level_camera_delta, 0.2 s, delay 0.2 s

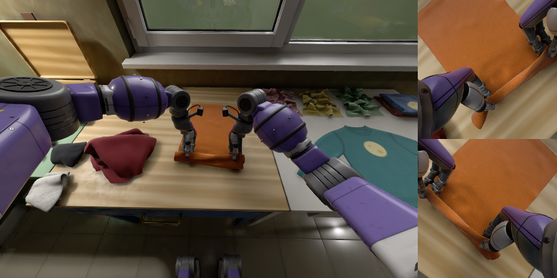R 97 477 279, -6 68 -73, -9 73 68, 3, tips 16 32 126, 22 50 126, 4 52 126, -13 47 122. L -80 479 293, -7 67 -74, -21 -73 -65, 4, tips 16 -32 126, 22 -52 126, 4 -51 125, -12 -47 122. Base. Head 0 53. Camera 1294, 0 79 61, 100 0 0

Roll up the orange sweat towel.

R501502511500500500497t501519494i498491496m500496498r500501500 L502502520500500500496t500480494i499508497m500503498r500500500 B500500500
